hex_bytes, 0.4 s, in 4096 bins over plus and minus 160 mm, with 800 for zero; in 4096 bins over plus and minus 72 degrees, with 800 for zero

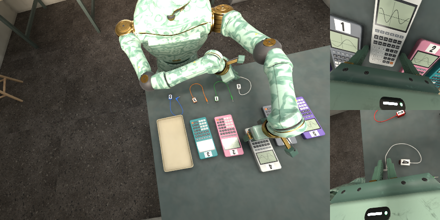R 252 682 432, 67 73 12, 18 -1 -98, 12. L 287 678 132, 2 100 0, -98 2 -19, 88. Camera 1481, -13 92 37, 99 14 0

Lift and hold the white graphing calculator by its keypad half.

7FF80186E800800800E3480280183D800800800322
